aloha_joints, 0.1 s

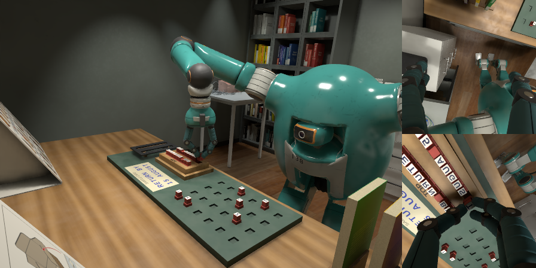R joints 143 91 -113 128 -72 76 100, 397 -263 83, -6 1 -100, -74 67 5, 4, tips 0 -11 145, 12 13 147, -12 8 145. L joints 150 97 -73 118 -46 115 -26, 329 277 322, 0 -1 -100, -1 -100 1, 126, tips 0 75 145, 12 -74 147, -12 -74 147. Torso joints 367. Base. Camera 1002 219 376, -75 -60 -29, -63 77 4
[2.620, 1.686, -1.266, 2.062, -0.809, 2.002, -0.447, 1.00, 0.000, 0.075, 0.145, 0.012, -0.074, 0.147, -0.012, -0.074, 0.147, 2.499, 1.596, -1.975, 2.232, -1.257, 1.324, 1.745, 0.03, 0.000, -0.011, 0.145, 0.012, 0.013, 0.147, -0.012, 0.008, 0.145, 0.367, 0.000, 0.000, 0.000]

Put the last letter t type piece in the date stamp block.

[2.620, 1.685, -1.266, 2.062, -0.809, 2.002, -0.446, 1.00, 0.000, 0.075, 0.145, 0.012, -0.074, 0.147, -0.012, -0.074, 0.147, 2.492, 1.605, -1.978, 2.224, -1.251, 1.326, 1.734, 0.00, 0.000, -0.006, 0.143, 0.012, 0.006, 0.144, -0.012, 0.008, 0.145, 0.367, 0.000, 0.000, 0.000]
